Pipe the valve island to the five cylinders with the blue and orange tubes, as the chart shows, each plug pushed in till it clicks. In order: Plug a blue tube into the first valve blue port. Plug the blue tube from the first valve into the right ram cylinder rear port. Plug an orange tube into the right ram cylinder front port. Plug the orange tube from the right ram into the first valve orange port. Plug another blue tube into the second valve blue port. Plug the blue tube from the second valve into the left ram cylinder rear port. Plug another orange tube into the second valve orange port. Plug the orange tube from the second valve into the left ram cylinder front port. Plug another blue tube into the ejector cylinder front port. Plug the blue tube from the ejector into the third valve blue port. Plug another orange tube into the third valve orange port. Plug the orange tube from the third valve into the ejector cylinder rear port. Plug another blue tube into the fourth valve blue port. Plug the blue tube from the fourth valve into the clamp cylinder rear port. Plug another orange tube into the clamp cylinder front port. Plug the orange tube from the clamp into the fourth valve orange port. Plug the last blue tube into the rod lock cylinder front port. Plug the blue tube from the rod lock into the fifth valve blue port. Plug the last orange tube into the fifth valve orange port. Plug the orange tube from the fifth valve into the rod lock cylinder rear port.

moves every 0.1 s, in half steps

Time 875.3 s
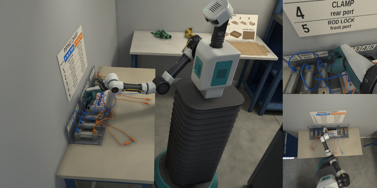C538 R423720508468577445412496547014t515526624i515567625m507544574r490540566l479538559e539703531

R566436591526508483500
R571448597542514475500
R571460595553520466500
R570470591558522459500
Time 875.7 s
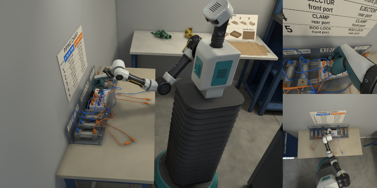C538 R437711528476592468416497554014t515526624i515567625m507544574r490540566l479538559e541705533

R568480591557522455500
R569488595554522458500
R562492590541518467500
R557496576528512477500
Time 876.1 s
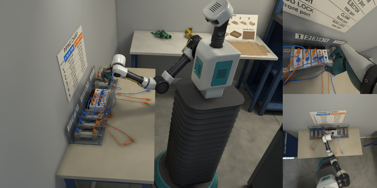C538 R451708547500600503424498565014t515526624i515567625m507544574r490540566l479538559e538702533

R542498554515506486500
R528496533507502493500
R514494515
hold
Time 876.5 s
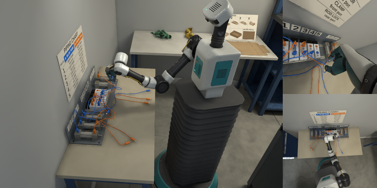C538 R457708556506599509425498566014t515526624i515567625m507544574r490540566l479538559e539705537

hold
hold
B500503501
B502510504
